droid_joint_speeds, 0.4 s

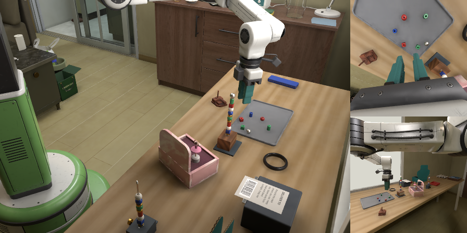R joints -3 88 103 94 -87 -77 98, 667 -333 875, 0 0 -100, -16 -99 0, 24. Torso joints 393. Base. Camera 60 -1052 1413, 36 75 -56, 90 -43 0

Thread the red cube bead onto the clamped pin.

[-0.02, -0.19, 0.13, -0.14, 0.16, 0.13, 0.07, 0.75, 0.003, 0.000, 0.000, 0.000]
